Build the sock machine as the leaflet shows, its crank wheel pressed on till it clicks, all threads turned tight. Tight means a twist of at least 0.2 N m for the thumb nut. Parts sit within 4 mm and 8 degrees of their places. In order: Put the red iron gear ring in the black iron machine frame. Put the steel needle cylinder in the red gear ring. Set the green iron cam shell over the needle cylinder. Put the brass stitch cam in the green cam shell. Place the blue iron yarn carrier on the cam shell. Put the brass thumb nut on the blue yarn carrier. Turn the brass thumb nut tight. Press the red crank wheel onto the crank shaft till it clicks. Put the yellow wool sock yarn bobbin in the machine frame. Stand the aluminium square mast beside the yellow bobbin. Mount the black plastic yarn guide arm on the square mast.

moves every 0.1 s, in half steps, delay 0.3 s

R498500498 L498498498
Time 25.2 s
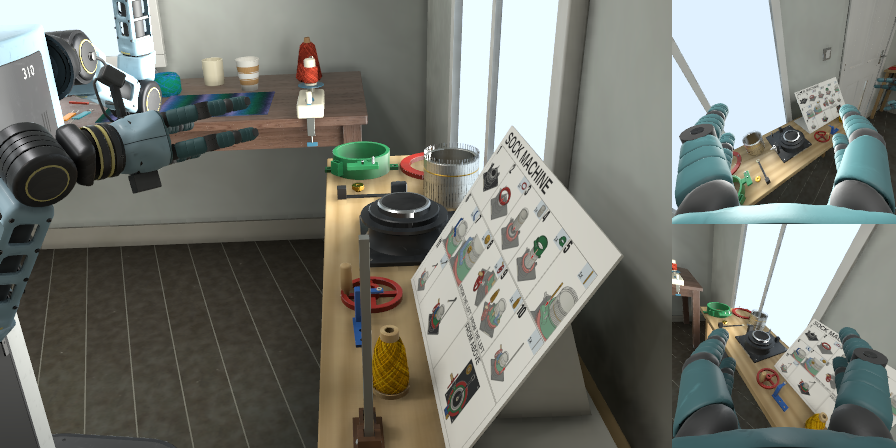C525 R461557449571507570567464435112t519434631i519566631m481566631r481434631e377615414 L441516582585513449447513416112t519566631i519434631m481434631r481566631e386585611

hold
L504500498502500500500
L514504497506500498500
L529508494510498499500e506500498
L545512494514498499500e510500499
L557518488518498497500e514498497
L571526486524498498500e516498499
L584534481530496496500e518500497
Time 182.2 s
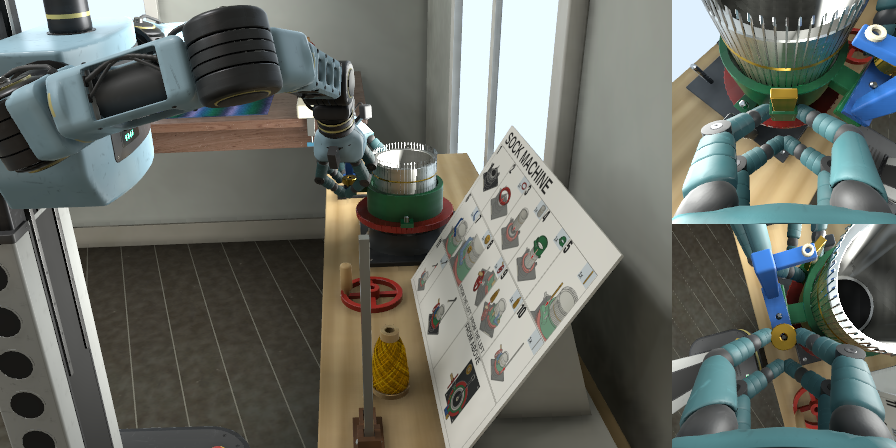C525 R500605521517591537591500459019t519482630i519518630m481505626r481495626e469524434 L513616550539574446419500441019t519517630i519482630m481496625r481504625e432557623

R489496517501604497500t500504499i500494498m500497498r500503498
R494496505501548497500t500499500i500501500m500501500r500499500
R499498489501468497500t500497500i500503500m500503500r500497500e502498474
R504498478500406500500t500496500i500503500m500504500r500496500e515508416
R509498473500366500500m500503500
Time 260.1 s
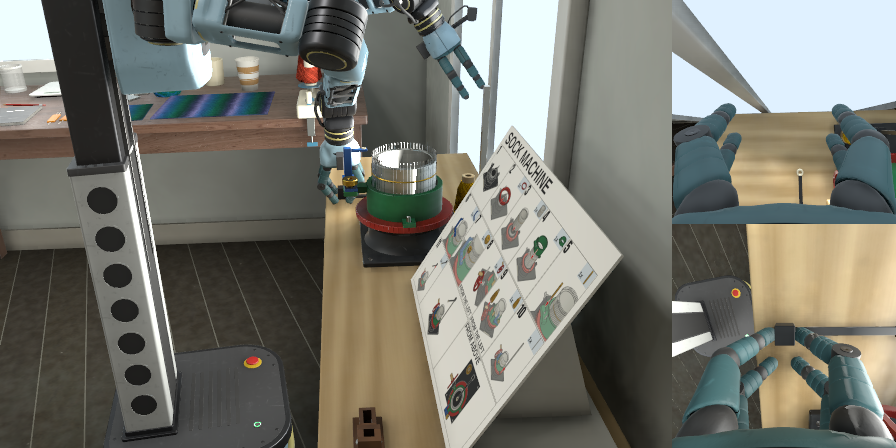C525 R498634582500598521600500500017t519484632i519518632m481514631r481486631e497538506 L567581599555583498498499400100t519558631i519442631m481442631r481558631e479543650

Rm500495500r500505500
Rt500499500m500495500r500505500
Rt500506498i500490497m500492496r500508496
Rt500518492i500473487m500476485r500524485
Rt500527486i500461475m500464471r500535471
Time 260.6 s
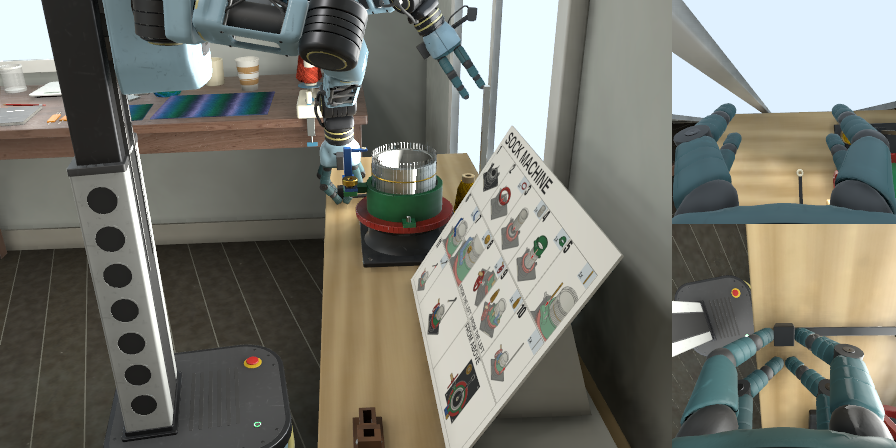C525 R498634582500598521600500500018t519483631i519517631m481508631r481493631e497538506 L567581599555583498498499400100t519558631i519442631m481442631r481558631e479543650

Rt500528484i500459471m500462468r500537468
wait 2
R498474501i500459471
R498446501
R498408501
R498382501498502501500
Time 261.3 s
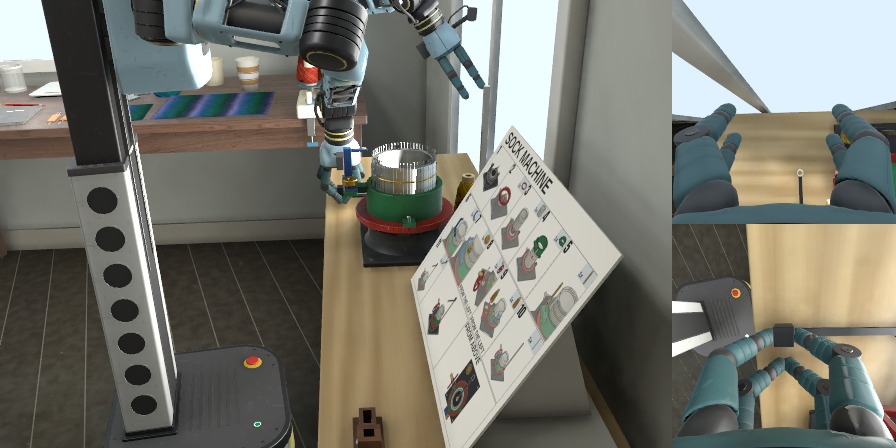C525 R498634582500598521600500500013t519485629i519515630m481505630r481496630e497538506 L567581599555583498498499400100t519558631i519442631m481442631r481558631e479543650

R502358499498506501500e491424473
R507346496497514503500e486416471
R519348487496530506500
R530358477494550508500
R543380469490566509500
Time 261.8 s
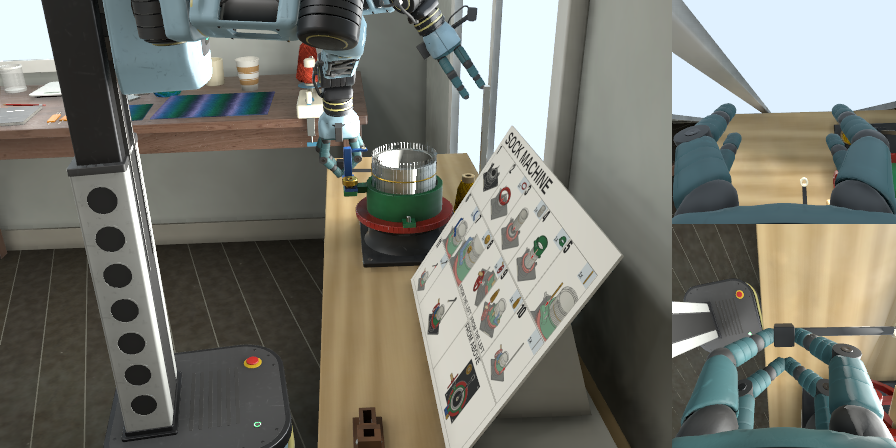C525 R498613581501598520600500498013t519486629i519515631m481505630r481496630e496525500 L567581599555583498498499400100t519558631i519442631m481442631r481558631e479543650

R549402465491576511500
R556418465489580512500
R558426464491582511500
R556430465489580510500e489464497
R555430463490580508500
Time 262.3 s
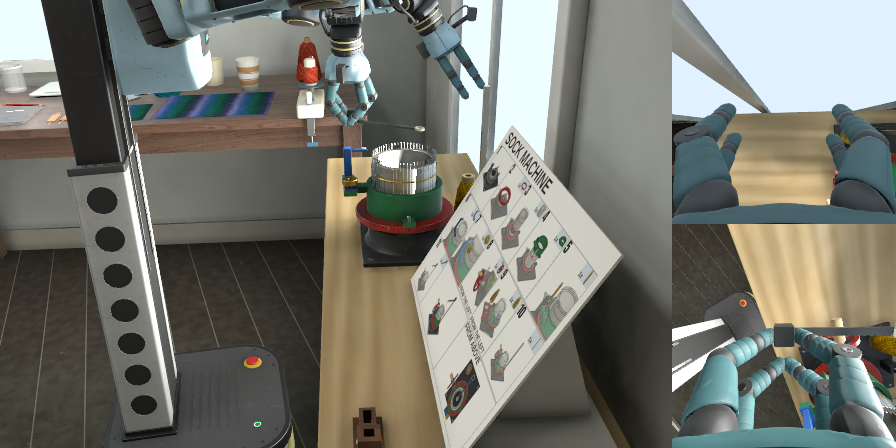C525 R506587576502599515591505460013t519486629i519515631m481505630r481496630e491514494 L567581599555583498498499400100t519558631i519442631m481442631r481558631e479543650

R553432464490580508500
R553432464489582506500
R553432464489582504500
R555432463490582501500t500526486i500459470
R556434465490580501500
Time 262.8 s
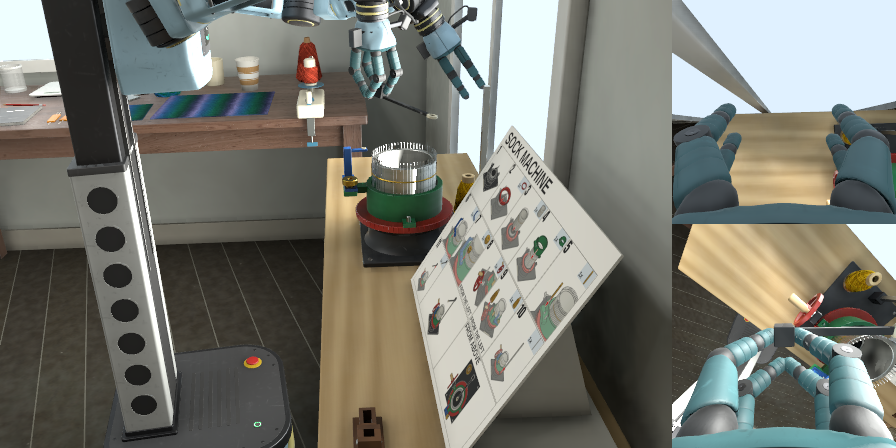C525 R518572568501600508553506416013t519486629i519515631m481505630r481496630e489507493 L567581599555583498498499400100t519558631i519442631m481442631r481558631e479543650

R554440465490580501500e499472521
R554446465489580499500e500472525
R553454464489582497500e500474525
R555464463490582495500e502482527
R555472463489580493500
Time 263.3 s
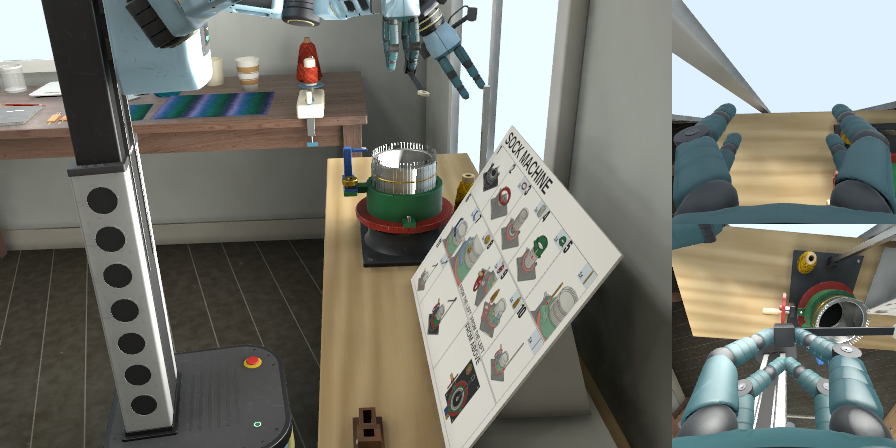C525 R530559560501600500497500400013t519486629i519515630m481505630r481496630e488502496 L567581599555583498498499400100t519558631i519442631m481442631r481558631e479543650

R555482463491580490500
R553490464491580490500
R553498464490580489500
R553502464490580489500
R555504463490580489500
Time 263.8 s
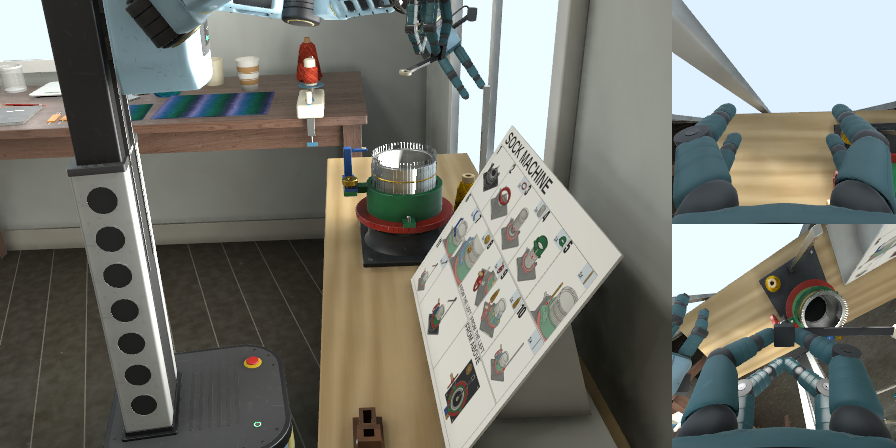C525 R542553552502600492442495419013t519486629i519515630m481505630r481496630e489499501 L567581599555583498498499400100t519558631i519442631m481442631r481558631e479543650

R555504463490580489500
R553504464490580489500
R550506467490576489500
R540516474491560490500
R526526483494542494500
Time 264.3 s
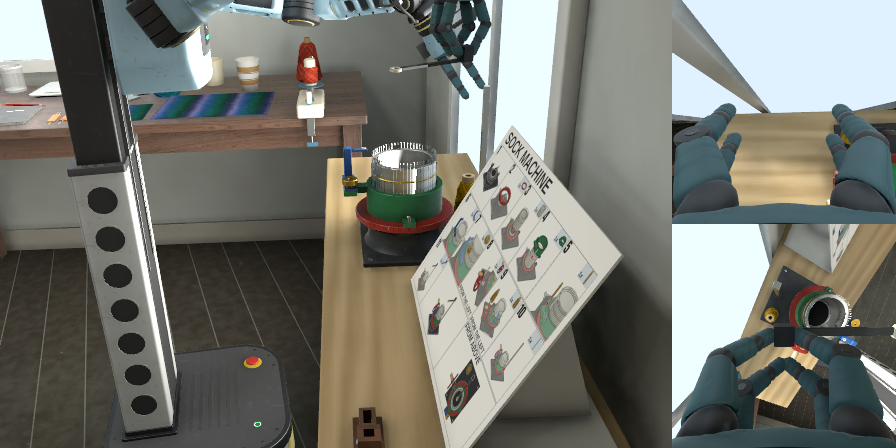C525 R554553544502599484406496465013t519486629i519515630m481505630r481496630e492500508 L567581599555583498498499400100t519558631i519442631m481442631r481558631e479543650

R511524490
hold
R497504499499502498500
hold
Rt499526486i501459469
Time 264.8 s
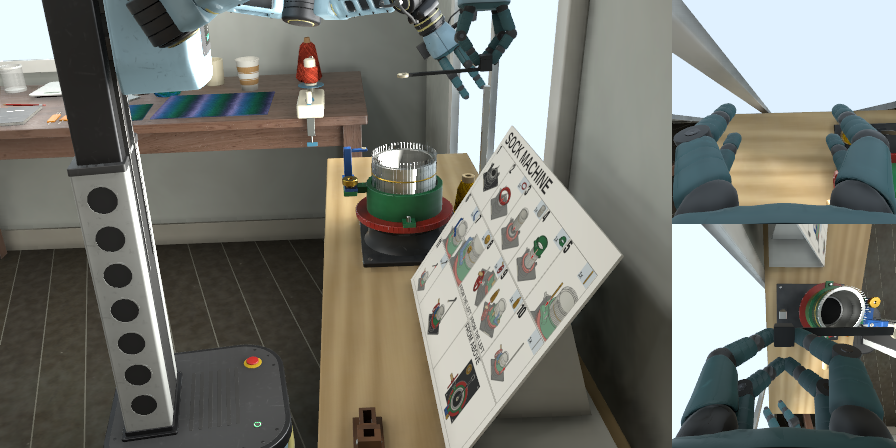C525 R562557539499598479400499500013t519486629i519515630m481505630r481496630e494504513 L567581599555583498498499400100t519558631i519442631m481442631r481558631e479543650

hold
hold
hold
hold
R494498502
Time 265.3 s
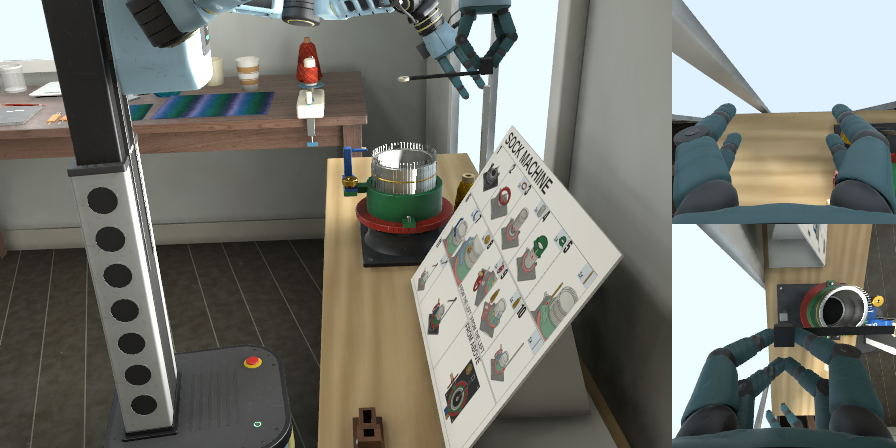C525 R562558539500598479400500500013t518486629i519515630m481505630r481496630e494504513 L567581599555583498498499400100t519558631i519442631m481442631r481558631e479543650

hold
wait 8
R497500497
R498502494
R497504490499502503500
R497506490
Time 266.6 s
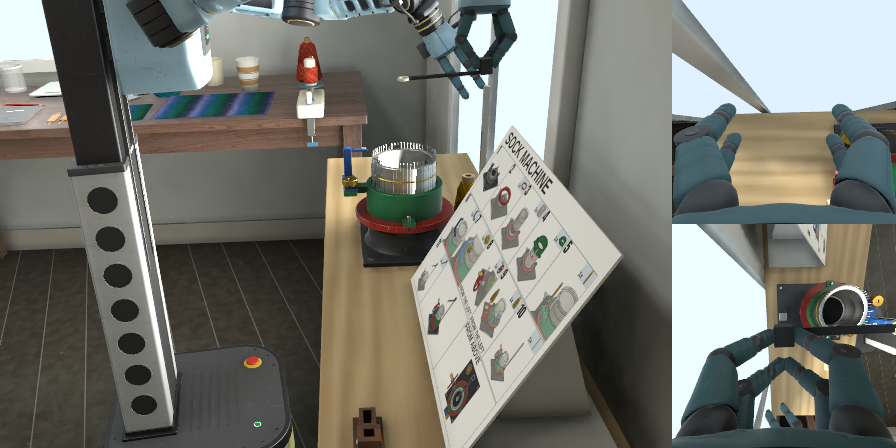C525 R562558539500598479400500500013t518486629i519515630m481505630r481496630e494504513 L567581599555583498498499400100t519558631i519442631m481442631r481558631e479543650

R497508490
R497508490499502503500
R496508489
R496506489
R497506490
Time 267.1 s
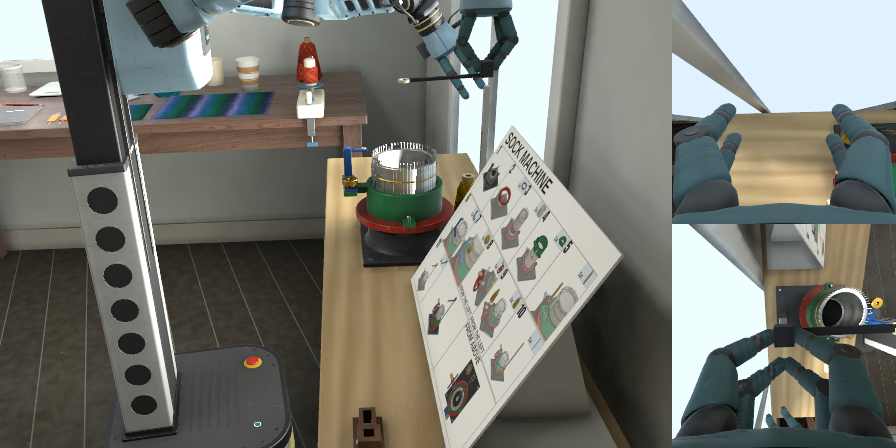C525 R562559537499598479400499501013t518486629i519515630m481505630r481496630e494505512 L567581599555583498498499400100t519558631i519442631m481442631r481558631e479543650

R498506494
R497506497498502501500
R497508499t501526487i499458468
R496508501
R496510501500500500500
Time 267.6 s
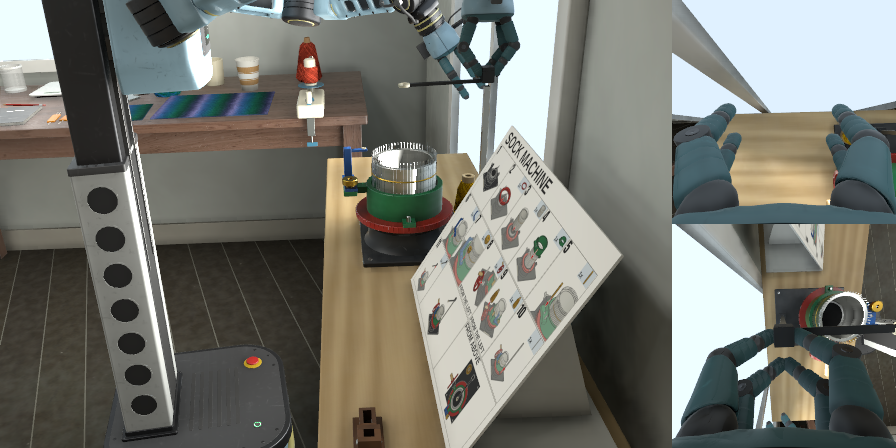C525 R562561535498598478400498502013t518486629i519515630m481505630r481496630e495506511 L567581599555583498498499400100t519558631i519442631m481442631r481558631e479543650

R496510501
R496512501
R496512501e502502508
R496512501
R496512501
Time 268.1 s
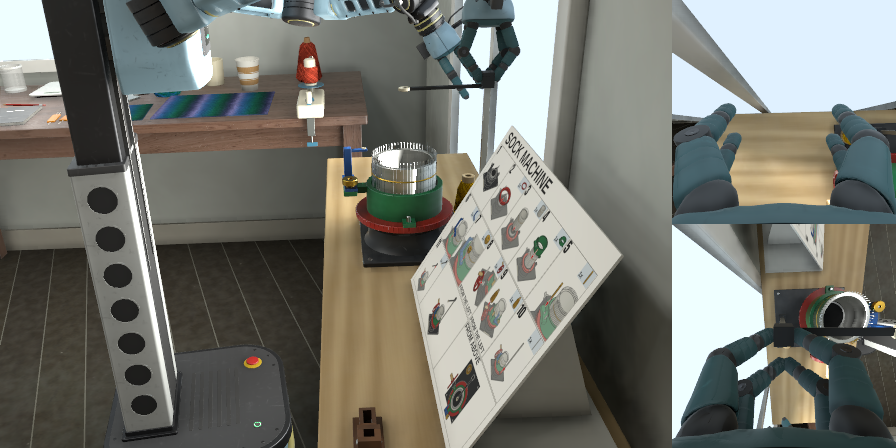C525 R562563534497597478400498503013t519485630i519514630m481505630r481496630e495507511 L567581599555583498498499400100t519558631i519442631m481442631r481558631e479543650

R496512501
R496512501
R496512501
R496508501
hold
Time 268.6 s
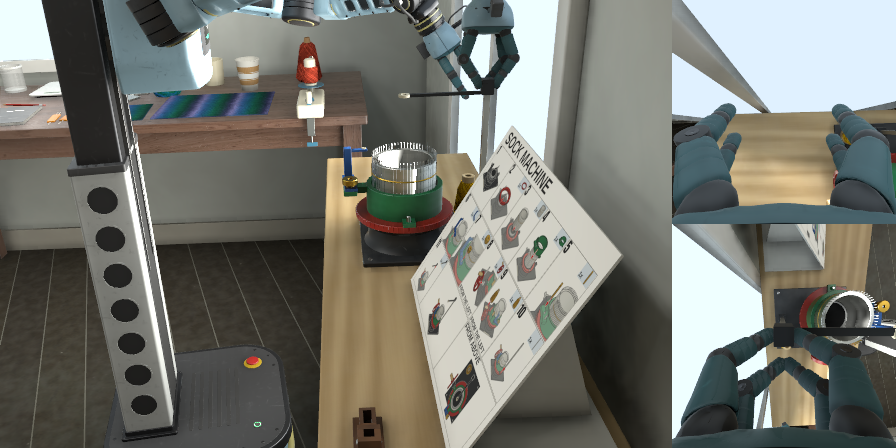C525 R562566534497597478400498503013t519485630i519514630m481505630r481496630e495507511 L567581599555583498498499400100t519558631i519442631m481442631r481558631e478543650

R496502501
hold
hold
R498500501t500515493i500474485m500477485r500523485
R496496501t500501500i500497499m500498499r500502499
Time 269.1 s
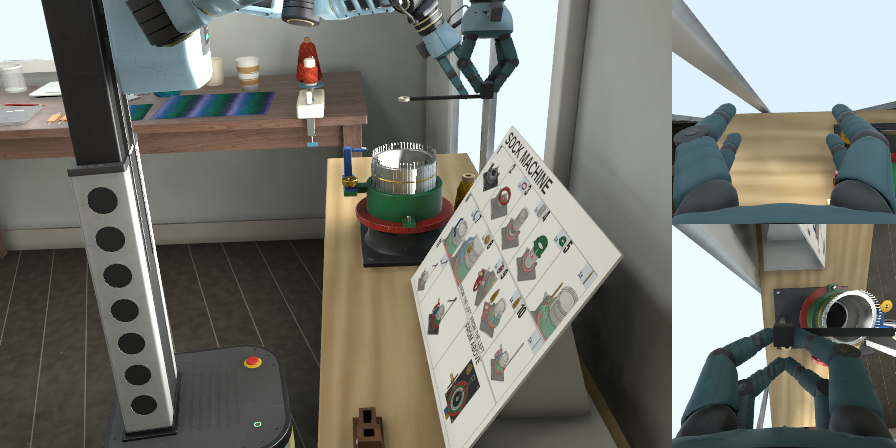C525 R562567535497597478400498503013t519485630i519514630m481506630r481496630e495507511 L567581599555583498498499400100t519558631i519442631m481442631r481558631e479543650

Rt500498500i500502500m500502500r500498500
Rt500496500i500504500m500504500r500496500
Rt500492500i500508500m500512500r500488500
Rt499490500i500509500m500514500r500485500
Rt499495501i500504501r500487501
Rt499501501r500492501
Rt500503501i500499500m500504501
R497484503r500498500
